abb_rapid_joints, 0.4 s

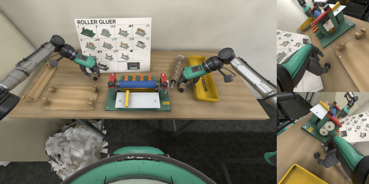R joints 38 52 -34 86 96 -79 -74, 474 -254 828, 0 4 -100, 3 100 4, 26, tips 15 18 124, 15 76 125, 6 43 74, -10 40 66, -22 40 59. L joints 61 41 -53 56 101 -83 -88, 552 269 828, -1 -3 -100, 3 100 -3, 26, tips 15 -18 124, 15 -75 125, 7 -43 74, -10 -40 66, -21 -39 60. Torso joints 259. Base. Head 0 50. Camera 122 0 1299, 55 0 -83, 0 -100 0
T_ROB_R: MoveAbsJ [38.1,51.9,-34.4,86.4,95.8,-79.1,-74.0], vmax, fine, tool0;
T_ROB_R: g_MoveTo 26.2;
T_ROB_R: Set_thumb [14.7,18.1,124.2];
T_ROB_R: Set_index [15.2,75.6,125.1];
T_ROB_R: Set_middle [5.9,43.0,73.9];
T_ROB_R: Set_ring [-9.6,40.4,66.1];
T_ROB_R: Set_little [-21.6,39.5,59.4];
T_ROB_L: MoveAbsJ [61.4,41.1,-52.6,56.1,100.8,-83.4,-88.1], vmax, fine, tool0;
T_ROB_L: g_MoveTo 26.0;
T_ROB_L: Set_thumb [14.6,-18.4,124.3];
T_ROB_L: Set_index [15.0,-75.4,125.4];
T_ROB_L: Set_middle [6.6,-43.5,74.4];
T_ROB_L: Set_ring [-9.6,-40.2,65.7];
T_ROB_L: Set_little [-21.4,-39.1,59.5];
Set_torso [258.8];
Set_base [0.0,0.0,0.0];
Set_head [0.1,50.3];

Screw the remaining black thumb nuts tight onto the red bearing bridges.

T_ROB_R: MoveAbsJ [37.8,50.7,-34.9,84.1,95.4,-79.1,-77.4], vmax, fine, tool0;
T_ROB_R: g_MoveTo 25.8;
T_ROB_R: Set_thumb [14.5,18.5,124.0];
T_ROB_R: Set_index [14.9,75.9,124.8];
T_ROB_R: Set_middle [5.8,43.2,73.8];
T_ROB_R: Set_ring [-9.6,40.4,66.2];
T_ROB_R: Set_little [-21.5,39.5,59.5];
T_ROB_L: MoveAbsJ [62.0,38.8,-52.6,50.2,100.1,-82.9,-90.8], vmax, fine, tool0;
T_ROB_L: Set_thumb [14.4,-18.1,124.2];
T_ROB_L: Set_index [14.8,-75.7,125.8];
T_ROB_L: Set_middle [6.2,-43.2,74.3];
T_ROB_L: Set_ring [-9.6,-40.3,65.5];
T_ROB_L: Set_little [-21.2,-39.1,59.6];
Set_base [-0.1,0.0,0.0];
